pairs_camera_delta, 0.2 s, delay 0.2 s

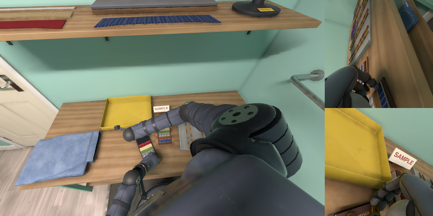R -124 162 825, 6 59 80, 34 -77 54, 10, tips 15 36 124, 25 61 125, 6 61 125, -10 43 56, -22 42 51. L -69 313 743, -19 16 97, -90 37 -24, 43, tips 11 -8 126, 14 -87 128, 7 -45 63, -10 -43 56, -22 -42 51. Base. Head -42 52. Camera 795, 0 -62 -79

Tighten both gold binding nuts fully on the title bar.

R: position x=+0 y=-1 z=+0 rotation rx=+0.0 ry=+3.4 rz=+4.3 grip=-10 thumb thumb_x=+4 thumb_y=+22 thumb_z=-9 index index_x=-3 index_y=-12 index_z=-4 middle middle_x=+0 middle_y=-13 middle_z=-6 ring ring_x=+0 ring_y=+0 ring_z=+0 little little_x=+0 little_y=+0 little_z=+0 | L: position x=-1 y=+5 z=+4 rotation rx=-0.6 ry=-0.1 rz=+0.2 grip=-15 thumb thumb_x=+4 thumb_y=-16 thumb_z=+0 index index_x=+2 index_y=+17 index_z=+0 middle middle_x=+0 middle_y=+0 middle_z=+0 ring ring_x=+0 ring_y=+1 ring_z=+1 little little_x=+0 little_y=+0 little_z=+0 | base forward=+0 left=+0 turn_left=+0.0
